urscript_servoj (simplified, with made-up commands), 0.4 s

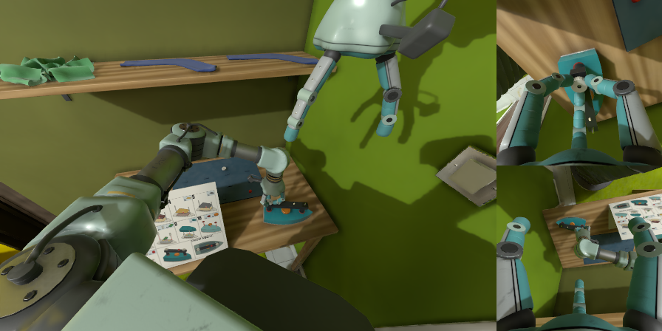R joints 160 -2 -132 84 -43 97 109, 383 24 586, 0 0 -100, 0 100 0, 142, tips 0 -82 147, 71 41 147, -71 41 147. L joints 80 27 -102 92 105 -88 -48, 504 120 116, 0 0 -100, 79 62 0, 19, tips 0 18 146, 15 -9 145, -16 -8 146. Torso joints 435. Base. Camera 101 36 719, 65 30 -70, 42 -91 0
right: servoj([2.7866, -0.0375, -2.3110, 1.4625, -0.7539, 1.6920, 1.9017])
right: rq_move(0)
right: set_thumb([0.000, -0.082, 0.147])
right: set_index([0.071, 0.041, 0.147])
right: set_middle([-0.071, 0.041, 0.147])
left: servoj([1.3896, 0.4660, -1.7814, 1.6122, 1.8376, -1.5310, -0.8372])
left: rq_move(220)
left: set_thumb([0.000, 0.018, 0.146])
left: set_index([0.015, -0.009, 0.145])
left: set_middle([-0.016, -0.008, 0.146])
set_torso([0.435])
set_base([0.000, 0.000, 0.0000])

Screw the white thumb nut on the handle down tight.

right: servoj([2.7875, -0.0370, -2.3108, 1.4634, -0.7537, 1.6917, 1.9023])
left: servoj([1.3216, 0.4771, -1.6736, 1.6133, 1.8260, -1.6286, -1.8333])
left: rq_move(247)
left: set_thumb([0.000, 0.009, 0.142])
left: set_index([0.006, -0.002, 0.141])
left: set_middle([-0.005, -0.004, 0.140])
set_base([0.000, 0.000, 0.0004])
